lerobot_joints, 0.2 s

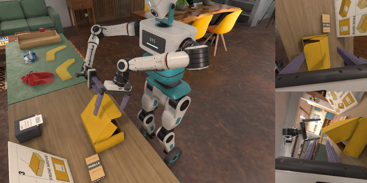R joints 84 45 -126 84 34 56 -62, 492 -58 184, 11 99 -1, 18 -3 -98, 39. L joints 117 34 -121 106 -96 59 -22, 548 145 202, 42 -4 -91, 90 -9 42, 128. Torso joints 393. Base. Camera 805 728 818, -47 -63 -62, -80 60 0
{"right_j1.pos": 84.0, "right_j2.pos": 44.9, "right_j3.pos": -126.2, "right_j4.pos": 84.3, "right_j5.pos": 34.5, "right_j6.pos": 55.7, "right_j7.pos": -62.4, "right_grip.pos": 31, "left_j1.pos": 116.9, "left_j2.pos": 34.2, "left_j3.pos": -120.6, "left_j4.pos": 106.1, "left_j5.pos": -96.2, "left_j6.pos": 58.9, "left_j7.pos": -22.3, "left_grip.pos": 100, "t1.pos": 393.3, "forward.pos": 0.0, "left.pos": 0.0, "turn_left.pos": 0.0}

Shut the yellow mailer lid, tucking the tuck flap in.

{"right_j1.pos": 81.7, "right_j2.pos": 42.2, "right_j3.pos": -122.6, "right_j4.pos": 84.0, "right_j5.pos": 34.1, "right_j6.pos": 52.2, "right_j7.pos": -61.3, "right_grip.pos": 31, "left_j1.pos": 116.7, "left_j2.pos": 34.1, "left_j3.pos": -120.8, "left_j4.pos": 106.2, "left_j5.pos": -96.6, "left_j6.pos": 58.8, "left_j7.pos": -22.0, "left_grip.pos": 100, "t1.pos": 395.5, "forward.pos": 0.0, "left.pos": 0.0, "turn_left.pos": 0.0}
